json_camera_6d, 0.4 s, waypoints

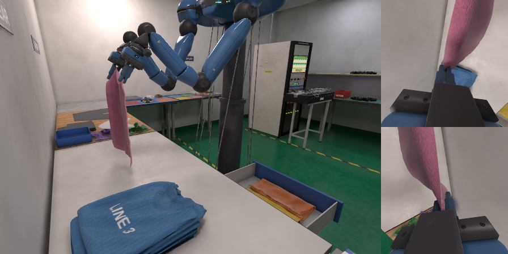R -404 -249 980, -44 90 -3, -71 -37 -60, 8. L -282 -196 802, -44 90 -3, 71 37 60, 4. Base. Camera 1278, -1 -96 -29
{"right": {"position": [-0.404, -0.249, 0.980], "rotation": [0.544, 0.247, -0.802, -0.712, -0.370, -0.597], "gripper": 0.008}, "left": {"position": [-0.282, -0.196, 0.802], "rotation": [-0.542, -0.247, 0.803, 0.713, 0.371, 0.595], "gripper": 0.004}, "base": [0.000, 0.000, 0.000]}

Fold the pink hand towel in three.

{"right": {"position": [-0.404, -0.249, 0.981], "rotation": [0.547, 0.241, -0.802, -0.711, -0.372, -0.597], "gripper": 0.005}, "left": {"position": [-0.280, -0.195, 0.801], "rotation": [-0.544, -0.242, 0.804, 0.713, 0.371, 0.594], "gripper": 0.000}, "base": [0.000, 0.000, -0.001]}
